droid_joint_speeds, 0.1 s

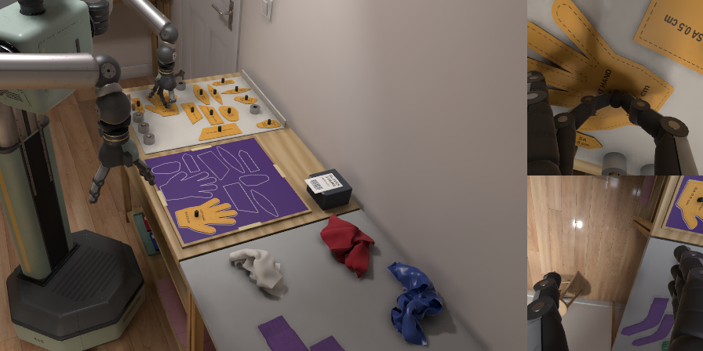R joints 138 47 -130 110 -78 29 85, 491 -301 339, -1 0 -100, 50 87 0, 126, tips 0 -75 145, 23 74 147, 0 74 147, -23 74 147. L joints 84 114 -121 119 -58 -16 -117, 172 539 30, -4 1 -100, 89 -45 -4, 8, tips 0 15 144, 23 -85 142, 0 -11 146, -23 -85 142. Torso joints 787. Base. Camera 1064 -1123 1197, -19 75 -63, 94 32 10

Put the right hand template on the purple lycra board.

[0.00, 0.00, 0.00, 0.00, 0.00, 0.00, 0.00, 0.00, 0.000, 0.000, 0.000, 0.000, 0.000, 0.000, 0.000, 0.000, 0.000, 0.000, 0.000, 0.000, -0.01, 0.03, 0.08, 0.04, -0.07, 0.01, 0.02, 1.00, 0.000, 0.000, 0.000, 0.000, 0.000, 0.000, 0.000, 0.000, 0.000, 0.000, 0.000, 0.000, 0.000, 0.000, 0.000, 0.00]
